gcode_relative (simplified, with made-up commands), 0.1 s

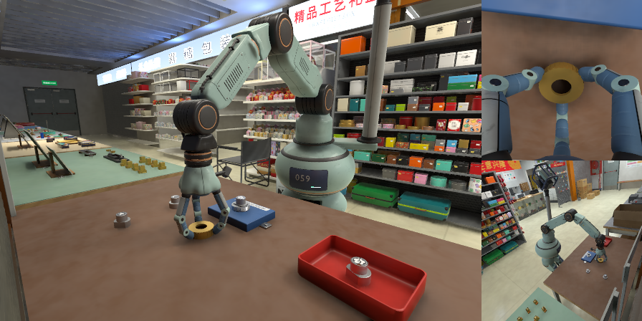R 564 -164 16, 0 0 -100, 72 70 0, 50, tips 0 -33 146, 28 16 145, -29 17 146. Base. Camera 1007 132 280, -90 -39 -20, -40 92 -1

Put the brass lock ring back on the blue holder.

G91 G1 X0.0 Y0.0 Z4.0 A0.0 B0.0 C0.0 S35.3
M100 (index) 0.1 0.9 1.0
